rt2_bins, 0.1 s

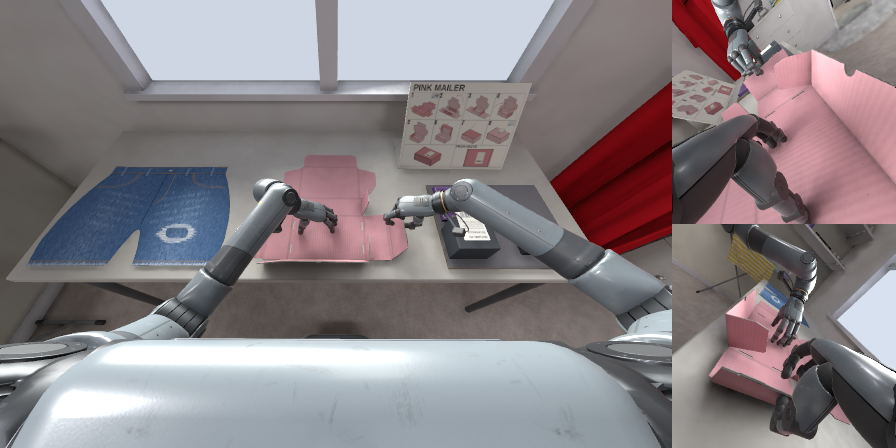R 485 -191 68, 5 20 -98, 25 95 21, 13, tips 17 25 107, 26 65 108, 6 44 67, -13 42 59. L 497 65 16, 1 -2 -100, -15 99 -2, 91, tips 16 8 123, 28 -98 125, 6 -101 123, -17 -99 121. Base. Camera 115 -1 667, 53 0 -85, 0 -100 0

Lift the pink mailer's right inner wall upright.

0 128 128 128 128 128 128 237 127 129 127 128 126 127 128 128 128 128 128 128 128 128 128 128 128 128 24 128 128 128 128 128 128 128 128 128 128 128 128 128 128 128
